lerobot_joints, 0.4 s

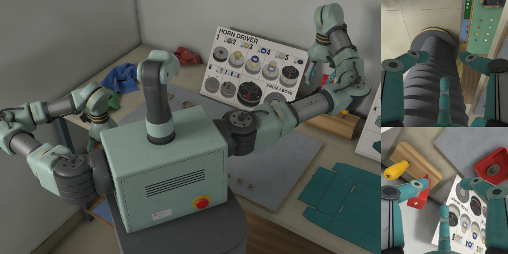R joints 99 90 -77 81 -150 145 64, 324 -655 1068, 1 2 -100, 66 75 2, 57, tips 0 -37 146, 32 19 146, -32 18 147. L joints 83 33 -83 127 -131 116 27, 373 102 950, -2 -2 -100, 89 -46 -1, 55, tips 0 35 146, 31 -18 147, -31 -18 147. Torso joints 369. Base. Camera -779 182 1986, 73 -23 -64, -35 -94 -5
{"right_j1.pos": 98.9, "right_j2.pos": 90.0, "right_j3.pos": -76.5, "right_j4.pos": 80.6, "right_j5.pos": -150.3, "right_j6.pos": 144.9, "right_j7.pos": 63.6, "right_grip.pos": 40, "right_thumb_x.pos": 0.0, "right_thumb_y.pos": -36.9, "right_thumb_z.pos": 146.4, "right_index_x.pos": 31.6, "right_index_y.pos": 18.6, "right_index_z.pos": 146.2, "right_middle_x.pos": -31.9, "right_middle_y.pos": 18.0, "right_middle_z.pos": 146.6, "left_j1.pos": 83.1, "left_j2.pos": 32.5, "left_j3.pos": -82.7, "left_j4.pos": 126.8, "left_j5.pos": -130.5, "left_j6.pos": 116.5, "left_j7.pos": 27.3, "left_grip.pos": 39, "left_thumb_x.pos": 0.0, "left_thumb_y.pos": 35.2, "left_thumb_z.pos": 146.5, "left_index_x.pos": 31.1, "left_index_y.pos": -17.7, "left_index_z.pos": 146.6, "left_middle_x.pos": -30.6, "left_middle_y.pos": -17.6, "left_middle_z.pos": 146.9, "t1.pos": 368.8, "forward.pos": 0.0, "left.pos": 0.0, "turn_left.pos": 0.0}

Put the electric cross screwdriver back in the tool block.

{"done": true}
